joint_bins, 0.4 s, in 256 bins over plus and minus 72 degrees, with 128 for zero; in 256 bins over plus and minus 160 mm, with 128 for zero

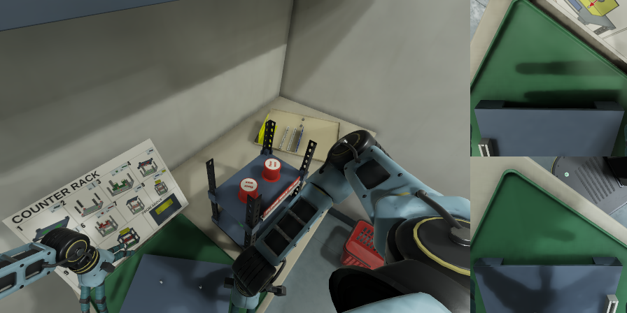R joints 67 47 -125 128 -143 61 139, 245 -141 930, 5 7 -100, -78 62 0, 112, tips 19 -92 115, 19 95 112, -19 79 125, -19 -76 127. L joints 79 27 -121 78 -87 52 12, 473 144 929, -5 -7 -100, 78 -62 0, 112, tips 19 92 115, 19 -92 115, -19 -77 126, -19 77 126. Torso joints 908. Base. Head -32 44. Camera 124 -44 1611, 61 -38 -70, -53 -85 0

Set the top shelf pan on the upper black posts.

125 126 128 124 126 126 128 255 128 128 128 128 128 128 128 128 128 128 128 128 125 126 128 123 128 126 127 255 128 128 128 128 128 128 128 128 128 128 128 128 128 128 128 128 128 128
